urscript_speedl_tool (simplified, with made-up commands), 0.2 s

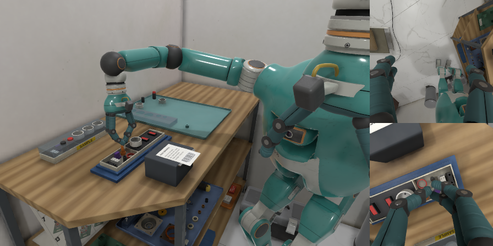R -188 369 659, 9 98 -19, -72 -7 -69, 0, tips 0 -7 145, 12 8 147, -12 4 146. L 164 174 230, 0 100 0, -53 0 85, 126, tips 0 75 145, 12 -74 147, -12 -74 147. Base. Camera 462, 1 42 91, 100 -3 0

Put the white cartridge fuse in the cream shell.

right: speedl(in_tool([-0.004, 0.017, 0.045, 0.00, 0.00, 0.00]), a=5)
right: rq_move(255)
right: set_thumb([0.000, 0.000, 0.000])
right: set_index([0.000, 0.000, 0.000])
right: set_middle([0.000, 0.000, 0.000])
left: speedl(in_tool([0.000, 0.000, 0.000, 0.00, 0.00, 0.00]), a=5)
left: rq_move(0)
left: set_thumb([0.000, 0.000, 0.000])
left: set_index([0.000, 0.000, 0.000])
left: set_middle([0.000, 0.000, 0.000])
set_base([0.000, 0.000, 0.00])
